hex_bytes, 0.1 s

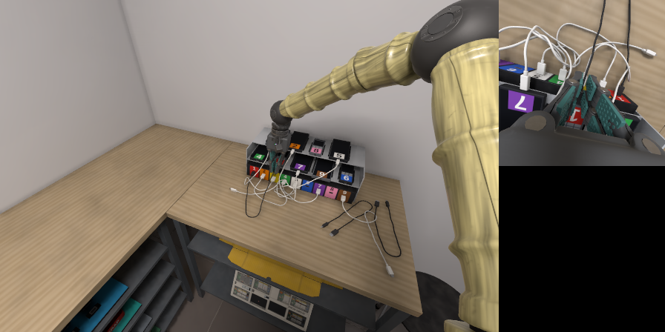R 108 546 702, -4 100 -8, -92 0 40, 9. Base. Head 1 38. Camera 649, 0 61 79, 100 0 0

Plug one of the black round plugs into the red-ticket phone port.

800800800800800800C90800800800800800
